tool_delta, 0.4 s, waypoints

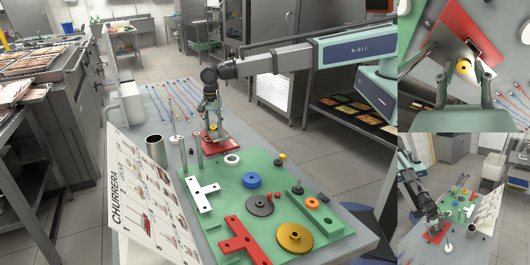R 17 492 924, -1 100 0, -90 0 44, 46. Base. Camera 568, -5 49 87, 100 9 0

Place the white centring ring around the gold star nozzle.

R499495424 B500500500
